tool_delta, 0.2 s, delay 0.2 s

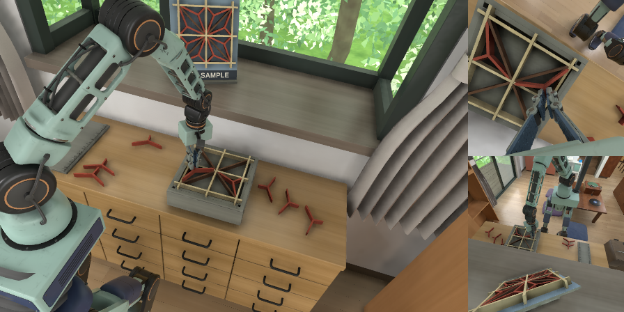R -50 812 786, -1 100 0, -86 -1 -51, 5. Base. Camera 934, 8 69 72, 99 -12 0

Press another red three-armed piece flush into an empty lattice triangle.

R499500506500503500495 B500500500
